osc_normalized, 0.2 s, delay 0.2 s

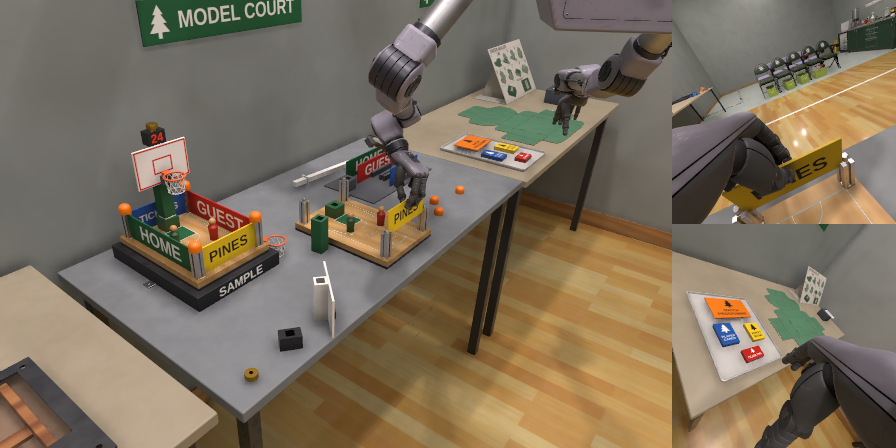R 618 -138 180, 0 0 -100, 100 0 0, 96, tips 15 -12 123, 26 105 124, 5 106 125, -16 106 122, -40 102 103. L 8 374 142, -33 5 -94, 51 85 -13, 0, tips 15 -40 124, 21 -54 125, 5 -53 125, -12 -43 56, -28 -40 51. Base. Camera -1214 376 753, 86 13 -49, 15 -99 1

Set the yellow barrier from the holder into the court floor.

[0.000, 0.000, 0.000, 0.000, 0.000, 0.000, -1.00, 0.000, 0.000, 0.000, 0.000, 0.000, 0.000, 0.000, 0.000, 0.000, 0.000, 0.000, 0.000, 0.000, 0.000, 0.000, -0.002, -0.010, -0.043, 0.039, -0.021, 0.000, 1.00, 0.000, 0.000, 0.000, 0.000, 0.000, 0.000, 0.000, 0.000, 0.000, 0.000, 0.000, 0.000, 0.000, 0.000, 0.000, 0.000, 0.000, 0.000]
